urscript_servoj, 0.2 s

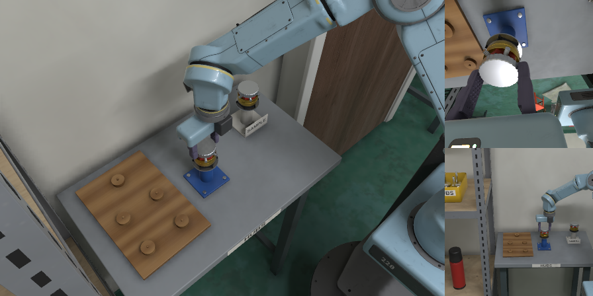R joints 83 38 34 98 -42 61 -148, 320 -456 131, 0 0 -100, -100 -4 0, 49. Torso joints 532. Camera 650 -51 805, -39 -45 -80, -75 66 0
servoj([1.4485, 0.6598, 0.5884, 1.7059, -0.7276, 1.0678, -2.5826])
rq_move(82)
set_torso([0.532])

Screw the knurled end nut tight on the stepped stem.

servoj([1.3839, 0.6231, 0.4970, 1.7352, -0.6399, 1.0244, -2.2141])
rq_move(115)
